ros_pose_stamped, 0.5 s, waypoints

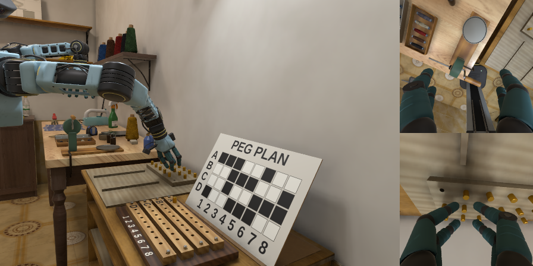R 544 -410 77, 41 -15 -90, 35 94 0, 23, tips 19 -20 131, 19 20 131, -19 19 131, -19 -19 131. L 480 111 340, 0 0 -100, 0 -100 0, 112, tips 19 66 131, 19 -66 131, -19 -66 131, -19 66 131. Base. Camera -326 -1101 383, 83 54 -15, 55 -84 4
right_pose: {position: {x: 0.5435, y: -0.4102, z: 0.0768}, orientation: {x: 0.172, y: 0.960, z: -0.038, w: 0.219}}
right_gripper: {position: 0.0233}
right_thumb: {thumb_x: 0.0186, thumb_y: -0.0197, thumb_z: 0.1307}
right_index: {index_x: 0.0186, index_y: 0.0198, index_z: 0.1307}
right_middle: {middle_x: -0.0186, middle_y: 0.0191, middle_z: 0.1309}
right_ring: {ring_x: -0.0186, ring_y: -0.0194, ring_z: 0.1309}
left_pose: {position: {x: 0.4796, y: 0.1106, z: 0.3396}, orientation: {x: -1.000, y: 0.000, z: 0.001, w: 0.000}}
left_gripper: {position: 0.1117}
left_thumb: {thumb_x: 0.0186, thumb_y: 0.0661, thumb_z: 0.1310}
left_index: {index_x: 0.0186, index_y: -0.0661, index_z: 0.1310}
left_middle: {middle_x: -0.0186, middle_y: -0.0661, middle_z: 0.1310}
left_ring: {ring_x: -0.0186, ring_y: 0.0661, ring_z: 0.1310}
base: {forward: 0.0000, left: 0.0000, turn_left: 0.000}

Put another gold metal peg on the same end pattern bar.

right_pose: {position: {x: 0.5422, y: -0.4110, z: 0.0511}, orientation: {x: 0.172, y: 0.960, z: -0.038, w: 0.219}}
right_thumb: {thumb_x: 0.0186, thumb_y: -0.0196, thumb_z: 0.1307}
right_index: {index_x: 0.0186, index_y: 0.0199, index_z: 0.1308}
right_middle: {middle_x: -0.0186, middle_y: 0.0190, middle_z: 0.1303}
right_ring: {ring_x: -0.0186, ring_y: -0.0186, ring_z: 0.1308}
left_pose: {position: {x: 0.4797, y: 0.1106, z: 0.3395}, orientation: {x: -1.000, y: 0.000, z: 0.001, w: 0.000}}
base: {forward: -0.0002, left: -0.0001, turn_left: 0.000}
